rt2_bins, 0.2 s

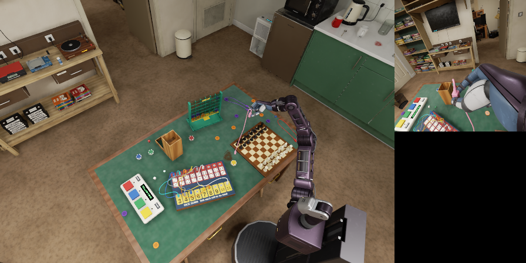R 476 -355 562, 44 69 -58, 84 -54 0, 2, tips 12 29 104, 14 50 105, 6 37 55, -9 36 49, -18 35 44. Base. Camera 384 467 1472, 26 -52 -81, -89 -45 0

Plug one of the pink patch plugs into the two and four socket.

0 128 128 128 128 128 128 255 128 128 128 128 128 128 128 128 128 128 128 128 128 128 128 135 143 127
